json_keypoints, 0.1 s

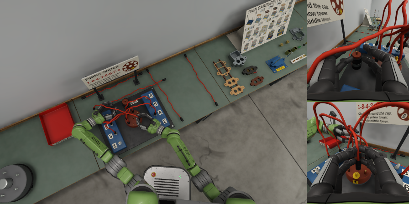R 503 270 202, 44 88 -18, 89 -45 0, 0, tips 18 -5 145, 18 7 147, -18 13 146, -18 -11 146. L 570 442 187, 71 -69 -17, -70 -72 0, 22, tips 18 19 146, 18 -19 146, -18 -19 146, -18 19 146. Base. Camera 223 187 1354, 32 0 -95, 7 -100 3
{"right": {"points": [449.9, 164.0, 222.7, 493.8, 274.1, 201.6, 511.7, 265.2, 201.6], "thumb": [18.0, -4.6, 145.4], "index": [18.4, 7.4, 147.2], "middle": [-18.4, 12.5, 145.8], "ring": [-18.4, -10.9, 145.6]}, "left": {"points": [485.4, 524.0, 207.3, 555.6, 426.7, 186.6, 584.8, 456.7, 186.5], "thumb": [18.2, 19.2, 146.3], "index": [18.4, -18.7, 146.3], "middle": [-18.4, -19.4, 146.2], "ring": [-18.4, 18.8, 146.4]}, "base": [0.0, 0.0, 0.000]}

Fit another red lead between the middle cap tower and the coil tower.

{"right": {"points": [437.3, 137.4, 232.5, 481.1, 247.6, 211.5, 499.0, 238.7, 211.5], "thumb": [18.0, 18.0, 131.9], "index": [18.4, -29.1, 122.7], "middle": [-18.4, -20.5, 126.3], "ring": [-18.4, 21.6, 126.1]}, "left": {"points": [485.4, 524.5, 207.2, 555.6, 427.0, 186.6, 585.0, 457.4, 186.4], "thumb": [18.2, 19.8, 146.2], "index": [18.4, -19.1, 146.3], "middle": [-18.4, -19.3, 146.1], "ring": [-18.4, 18.7, 146.4]}}
